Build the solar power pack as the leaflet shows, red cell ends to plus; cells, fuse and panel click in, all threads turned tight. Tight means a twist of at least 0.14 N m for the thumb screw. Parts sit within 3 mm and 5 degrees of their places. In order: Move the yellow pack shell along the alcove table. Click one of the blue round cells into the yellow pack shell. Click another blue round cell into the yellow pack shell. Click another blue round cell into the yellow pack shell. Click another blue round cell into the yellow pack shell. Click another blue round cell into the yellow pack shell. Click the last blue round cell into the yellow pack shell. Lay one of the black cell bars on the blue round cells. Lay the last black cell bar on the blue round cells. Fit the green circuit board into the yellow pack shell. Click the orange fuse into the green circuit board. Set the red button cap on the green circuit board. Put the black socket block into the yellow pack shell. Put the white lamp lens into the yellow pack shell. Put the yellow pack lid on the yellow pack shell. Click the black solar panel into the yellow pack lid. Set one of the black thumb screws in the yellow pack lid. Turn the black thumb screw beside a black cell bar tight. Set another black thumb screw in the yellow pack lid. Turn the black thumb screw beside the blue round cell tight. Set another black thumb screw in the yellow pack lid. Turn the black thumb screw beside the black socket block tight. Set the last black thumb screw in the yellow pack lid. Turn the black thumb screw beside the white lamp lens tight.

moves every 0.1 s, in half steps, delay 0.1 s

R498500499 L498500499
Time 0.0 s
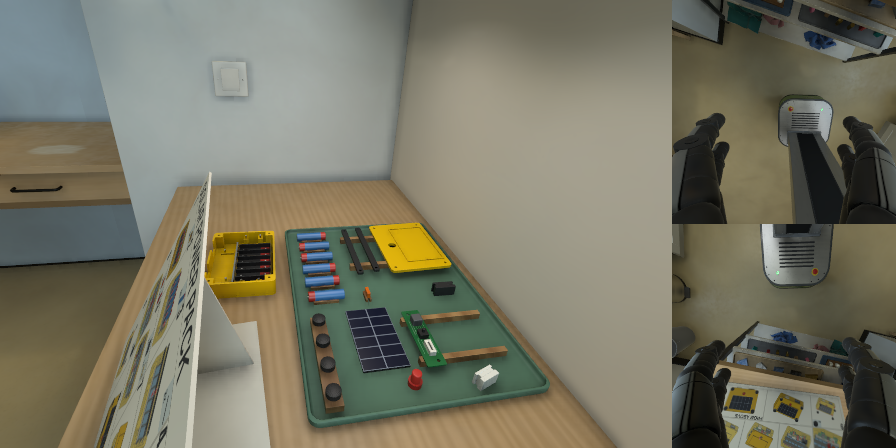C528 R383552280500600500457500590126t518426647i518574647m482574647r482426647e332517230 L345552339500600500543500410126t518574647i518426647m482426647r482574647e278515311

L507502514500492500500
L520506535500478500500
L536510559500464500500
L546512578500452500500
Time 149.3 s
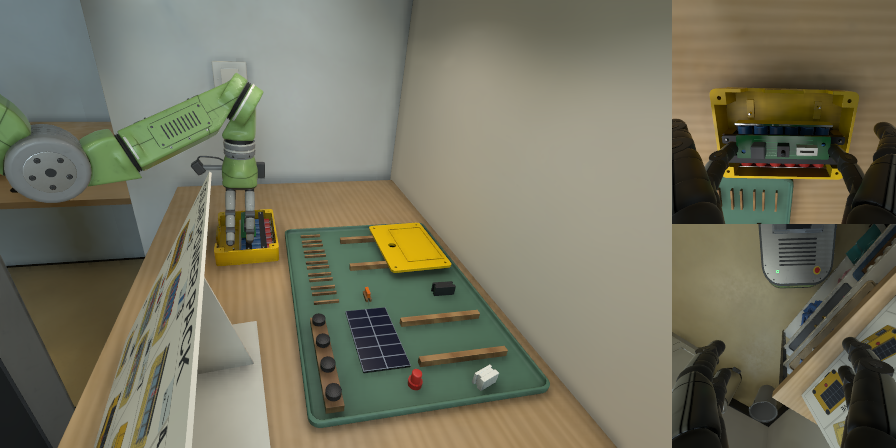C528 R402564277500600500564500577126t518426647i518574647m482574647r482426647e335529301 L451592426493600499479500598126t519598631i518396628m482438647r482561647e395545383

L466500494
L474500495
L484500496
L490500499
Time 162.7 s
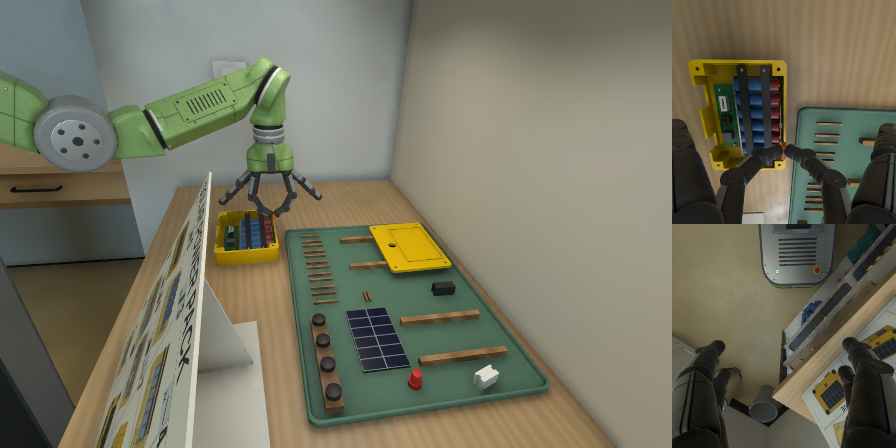C528 R402564277500600500564500577126t518426647i518574647m482574647r482426647e335529301 L467585432501600502598499519126t519602629i518396628m482492644r482508644e403536388

L409518522
L430514514
L453510509502498502500
L471506505
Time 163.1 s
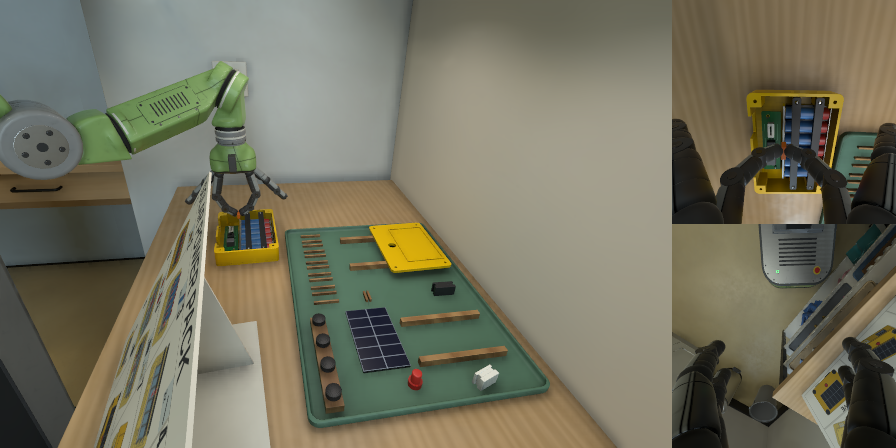C528 R402564277500600500564500577126t518426647i518574647m482574647r482426647e335529301 L448588437501600501598499520126t519602629i518396628m482492644r482508644e394537382

hold
hold
hold
hold
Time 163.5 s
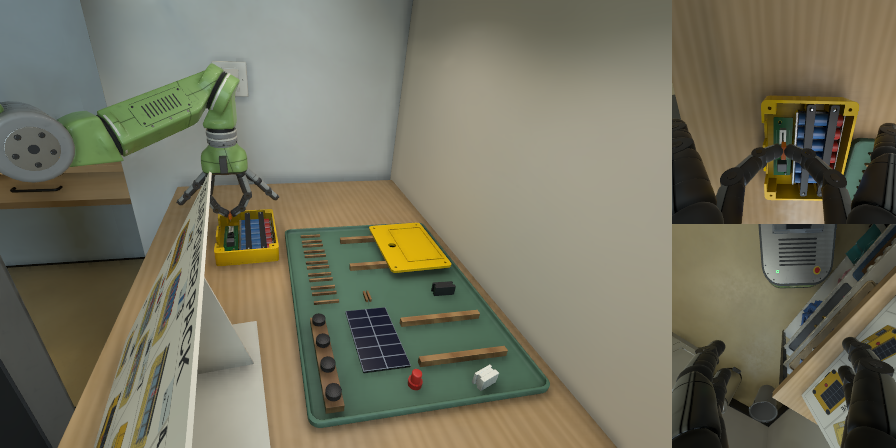C528 R402564277500600500564500577126t518426647i518574647m482574647r482426647e335529301 L444589437500600502598500521126t519602630i518396628m482492644r482508644e392537381

hold
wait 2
Re500502500 L498508498512500503500e487490487
L499514494522500504500
L499516490528502505500
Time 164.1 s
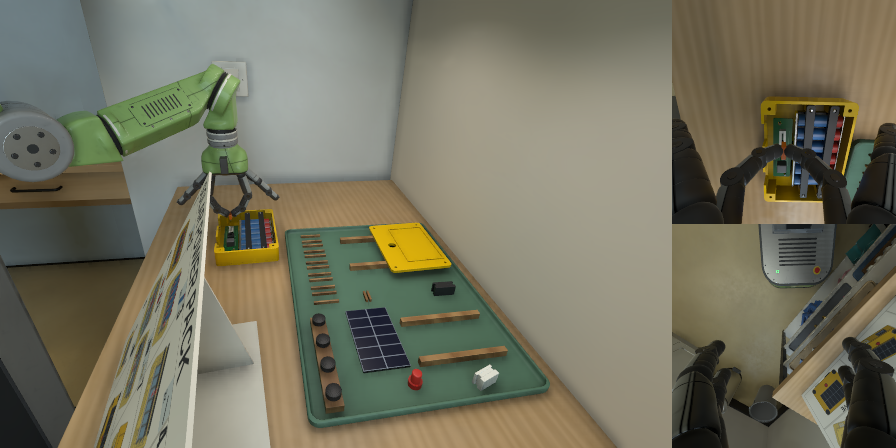C528 R402564277500600500564500577126t518426647i518574647m482574647r482426647e335529301 L444590438499600505598500521126t519602630i518396628m482492644r482508644e391536380

L497516492528502505500
L498512496518500504500
L498508498
L498504500
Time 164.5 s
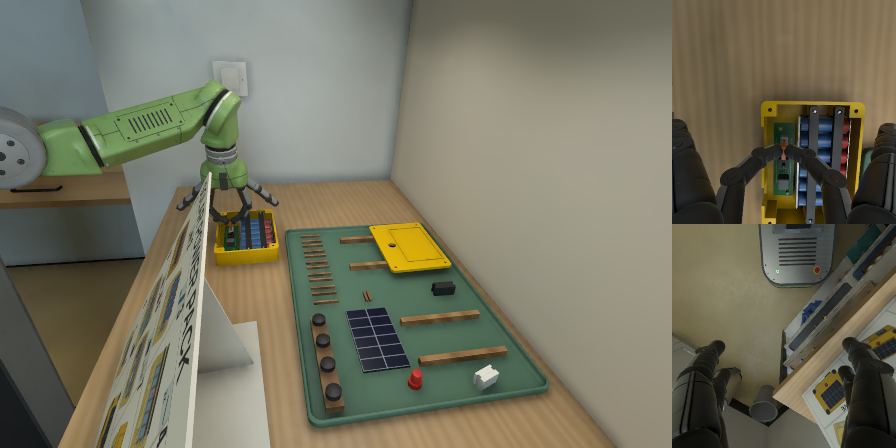C528 R402564277500600500564500577126t518426647i518574647m482574647r482426647e335529301 L444593436495597522598500520126t519602630i518396628m482492644r482508644e386538376

L498504500
L498502498
hold
L498500498498500500500
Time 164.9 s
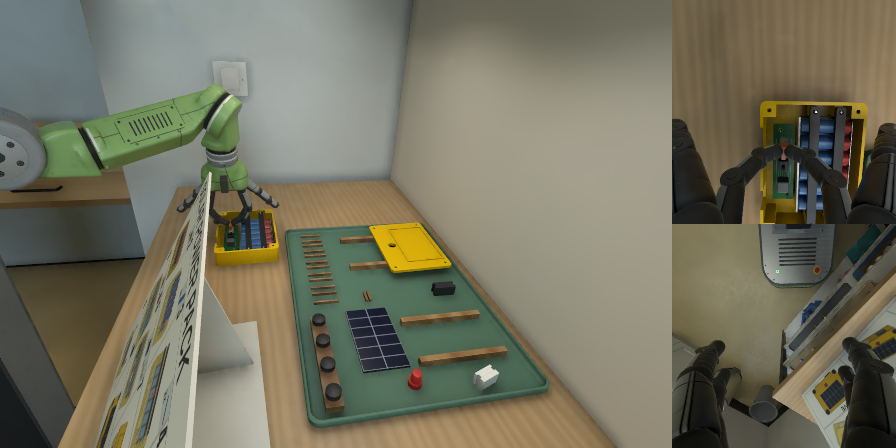C528 R402564277500600500564500577126t518426647i518574647m482574647r482426647e335529301 L444594436495597522598500521126t519602630i518396628m482492644r482508644e386538376

L500500498494500497500
L500502502488500497500
L497506506480500496500
L497508508476500495500
